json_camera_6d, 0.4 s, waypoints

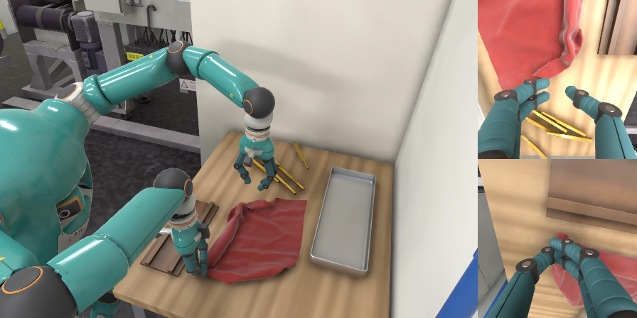R -90 247 801, 15 83 54, 13 -55 82, 0, tips 0 7 141, 12 -4 145, -12 -5 144. L 43 59 951, -1 80 60, -93 -24 30, 23, tips 0 21 145, 12 -19 147, -12 -19 146. Base. Camera 1583, 1 -80 -60
{"right": {"position": [-0.090, 0.247, 0.801], "rotation": [-0.980, 0.055, 0.189, 0.128, -0.555, 0.822], "gripper": 0.000, "thumb": [0.000, 0.007, 0.141], "index": [0.012, -0.004, 0.145], "middle": [-0.012, -0.005, 0.144]}, "left": {"position": [0.043, 0.059, 0.951], "rotation": [-0.379, 0.555, -0.741, -0.926, -0.236, 0.296], "gripper": 0.023, "thumb": [0.000, 0.021, 0.145], "index": [0.012, -0.019, 0.147], "middle": [-0.012, -0.019, 0.146]}, "base": [0.000, 0.000, 0.000]}

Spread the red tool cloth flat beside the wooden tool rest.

{"right": {"position": [-0.090, 0.248, 0.801], "rotation": [-0.980, 0.054, 0.189, 0.128, -0.555, 0.822], "gripper": 0.000, "thumb": [0.000, 0.019, 0.133], "index": [0.012, -0.019, 0.136], "middle": [-0.012, -0.016, 0.136]}, "left": {"position": [0.043, 0.066, 0.955], "rotation": [-0.509, 0.515, -0.690, -0.861, -0.315, 0.401], "gripper": 0.025, "thumb": [0.000, 0.022, 0.146], "index": [0.012, -0.020, 0.147], "middle": [-0.012, -0.020, 0.147]}, "base": [0.000, 0.000, 0.000]}
